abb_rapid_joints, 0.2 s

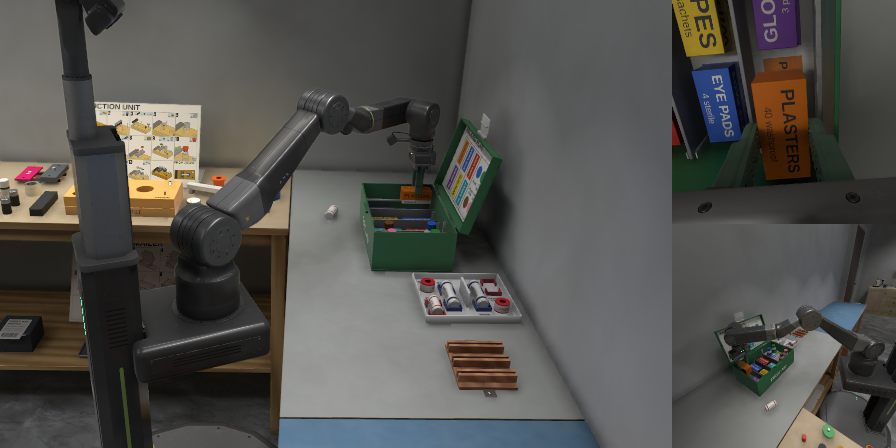R joints -24 67 24 0 89 46, 762 236 920, 0 0 -100, 38 93 0, 39. Torso joints 408. Base. Camera -279 -1318 1642, 41 81 -42, 90 -43 4
MoveAbsJ [-23.7,66.9,24.3,-0.2,88.7,45.8], vmax, fine, tool0;
g_MoveTo 38.7;
Set_torso [407.8];
Set_base [0.0,0.0,0.0];

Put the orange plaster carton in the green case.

MoveAbsJ [-23.7,67.7,26.6,-0.2,85.7,45.8], vmax, fine, tool0;
g_MoveTo 34.8;
